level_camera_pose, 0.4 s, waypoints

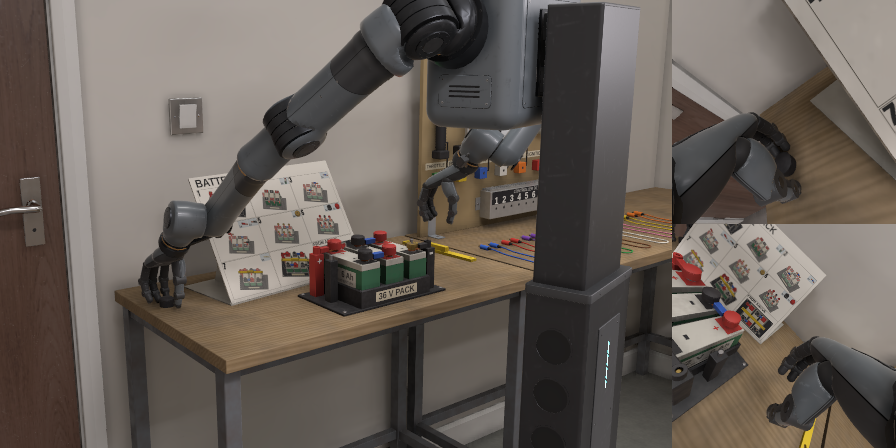R 249 389 1830, 1 100 1, -79 1 61, 44, tips 17 16 124, 26 77 125, 6 77 125, -15 77 121. L -365 519 1599, 1 100 0, 69 -1 -72, 45, tips 17 -16 124, 26 -77 125, 6 -78 124, -15 -77 121. Base. Camera 538, 0 22 98, 100 0 0
R562597708501600501421501561044t500500500i500500500m500500500r500500500 L409630650501600500569499428045t500500500i500500500m500500500r500500500 B500500500

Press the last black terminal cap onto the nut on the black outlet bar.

R562597708501600501421501561045i500501500m500501500 L408629650500600501570500428045m500499500
